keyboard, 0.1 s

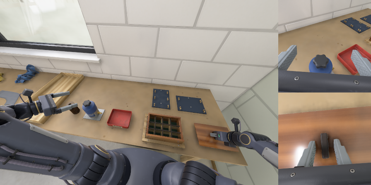R 492 622 200, 6 91 40, 99 0 -16, 36. L -393 418 334, 65 36 67, 70 4 -71, 110. Base. Camera 671, 0 74 68, 100 0 0

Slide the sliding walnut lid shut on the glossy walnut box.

R> x36
